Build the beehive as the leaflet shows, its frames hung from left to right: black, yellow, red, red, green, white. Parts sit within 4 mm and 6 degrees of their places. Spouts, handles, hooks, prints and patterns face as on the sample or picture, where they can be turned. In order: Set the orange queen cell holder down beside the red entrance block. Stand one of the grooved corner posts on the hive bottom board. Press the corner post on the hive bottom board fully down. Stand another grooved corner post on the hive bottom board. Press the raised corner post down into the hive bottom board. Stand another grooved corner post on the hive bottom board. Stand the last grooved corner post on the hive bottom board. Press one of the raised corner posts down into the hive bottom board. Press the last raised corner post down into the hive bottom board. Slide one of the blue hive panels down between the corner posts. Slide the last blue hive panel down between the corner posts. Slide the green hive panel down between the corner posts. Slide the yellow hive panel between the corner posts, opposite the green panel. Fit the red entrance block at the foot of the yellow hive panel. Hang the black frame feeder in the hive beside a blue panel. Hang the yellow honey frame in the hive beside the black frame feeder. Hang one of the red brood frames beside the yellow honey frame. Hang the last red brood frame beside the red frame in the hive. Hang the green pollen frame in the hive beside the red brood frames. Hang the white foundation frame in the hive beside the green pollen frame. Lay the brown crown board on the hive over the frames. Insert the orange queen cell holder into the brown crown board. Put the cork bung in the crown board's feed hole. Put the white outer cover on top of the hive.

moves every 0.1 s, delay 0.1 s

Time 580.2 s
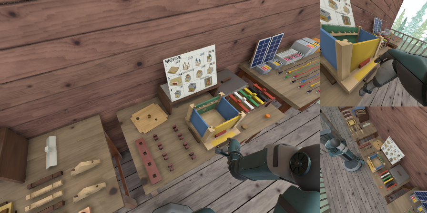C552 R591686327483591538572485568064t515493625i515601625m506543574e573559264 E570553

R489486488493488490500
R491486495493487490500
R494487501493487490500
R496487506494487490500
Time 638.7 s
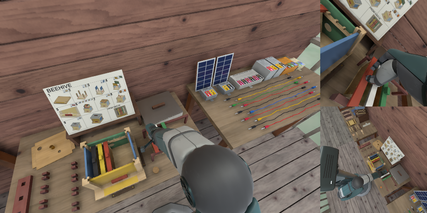C552 R491679337502600500461500592008t515528624i517559625m506543570e524557263 E570553

R500455499m500500497
R501450498
R501448497m500500497
R502448496
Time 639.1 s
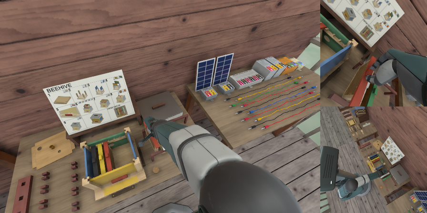C552 R491660337502600501461500592008t515528624i517560626m506543567e528548254 E570553

R502450495m500500497
R503453494
R502463495
R501475497t503516495m500501499
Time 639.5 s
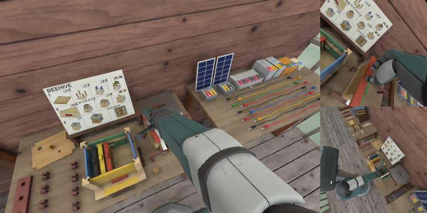C552 R492640335502600501461500592008t515529624i517560626m506543564e532539242 E570553

R501488498
hold
hold
hold
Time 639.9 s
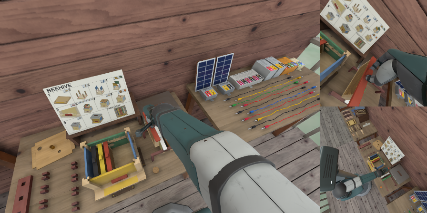C552 R493636334502600501461500592009t516528624i517560626m506544563e534537238 E570553

hold
hold
B497500500
B488500500
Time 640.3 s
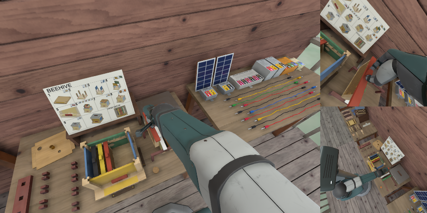C552 R493636334502600500461500592009t516528624i517560626m506544563e534537238 E570553

B475500500
B461500500
B451500499
B442500499
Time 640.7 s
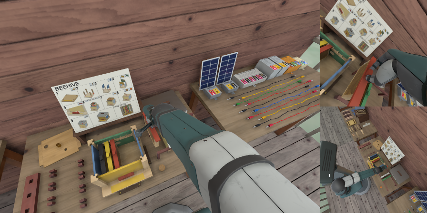C552 R492636334502600500461500592009t516528624i517560626m506544563e536537239 E570553

Rt504516495i501484494m500501500 B437500499
B434500499
B435500500
B439500500
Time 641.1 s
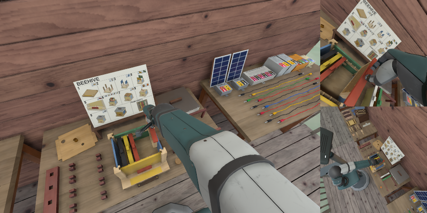C552 R493636334502600500461500592009t518528624i516560625m506545563e537537239 E570553

Rt500516496 B446500500
B455500499
B467500500
B480500500
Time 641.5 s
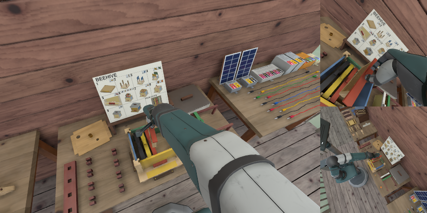C552 R493636334502600501461500592009t518528624i516560625m506545563e536537239 E570553

hold
Rt499517495
hold
hold
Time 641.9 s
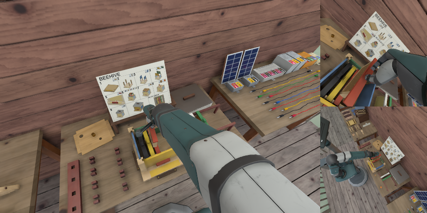C552 R493636334502600500461500592009t518528624i516560625m506545563e534537238 E570553

hold
hold
hold
B502500501
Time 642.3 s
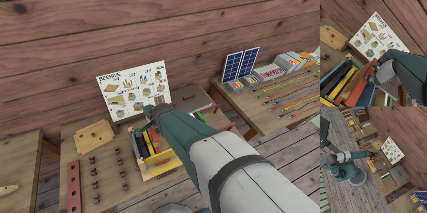C552 R493636334502600500461500592009t517529624i516560625m506545563e534537238 E570553

B512500507
B528500517
B540501525
B543501527
